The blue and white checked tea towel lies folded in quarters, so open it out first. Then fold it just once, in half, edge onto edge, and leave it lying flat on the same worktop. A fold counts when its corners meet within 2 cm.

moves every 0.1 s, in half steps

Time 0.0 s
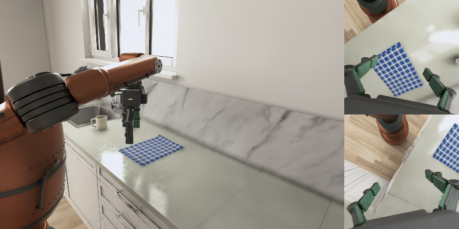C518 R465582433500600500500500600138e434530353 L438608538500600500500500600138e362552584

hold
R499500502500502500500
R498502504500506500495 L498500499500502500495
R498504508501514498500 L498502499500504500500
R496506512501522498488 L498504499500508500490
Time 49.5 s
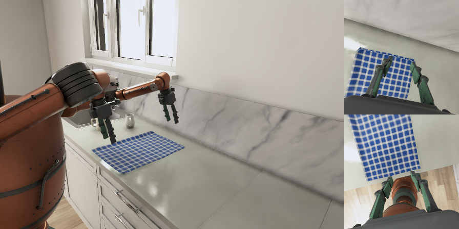C518 R425610487515598515571500430061e433528394 L503610564526595517570494429060e406583574

L508494493500500500500
hold
hold
L498498499
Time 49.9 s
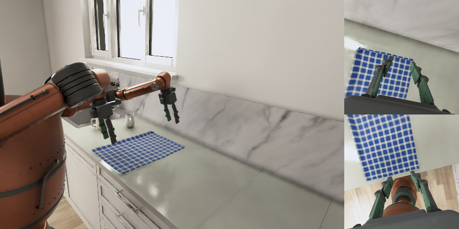C518 R426609486515598515571499430061e434528393 L504609564525595517570494429060e407583572

hold
hold
L497500501
L497500501
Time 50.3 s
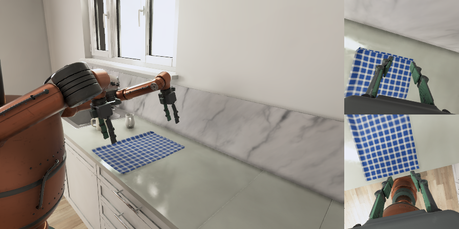C518 R426609486515598515571499430061e434528393 L503609564526595517570494429060e407582573

hold
hold
hold
hold
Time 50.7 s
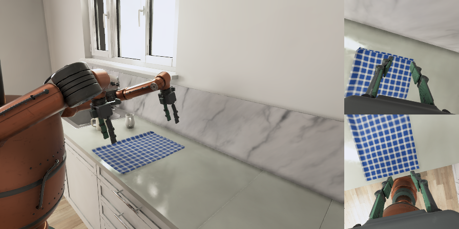C518 R426609486515598515571499430061e434528393 L503609564526595517570494429060e407582573

hold
hold
hold
hold
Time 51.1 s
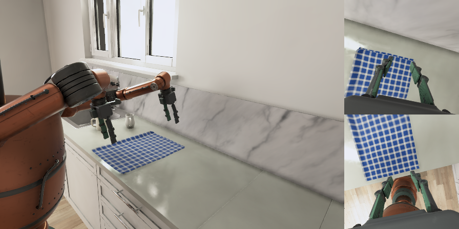C518 R426609486515598515571499430061e434528393 L503609564526595517570494429060e407582573

L498498499
done
